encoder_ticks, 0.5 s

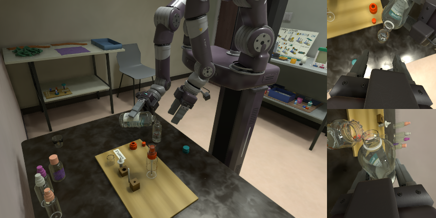R joints -29 42 64 78 -4 -67 -88, 461 43 89, 75 47 -45, 41 20 89, 62. L joints -16 20 53 124 0 -45 0, 322 114 118, 44 -13 -89, -27 -96 0, 62. Torso joints 727. Base. Camera 673 730 537, -39 -79 -48, -91 42 4
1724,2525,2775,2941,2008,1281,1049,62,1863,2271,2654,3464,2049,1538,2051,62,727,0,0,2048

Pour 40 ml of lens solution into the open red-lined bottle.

1756,2532,2759,2941,1930,1320,1145,55,1863,2271,2654,3464,2049,1538,2051,62,727,0,0,2048
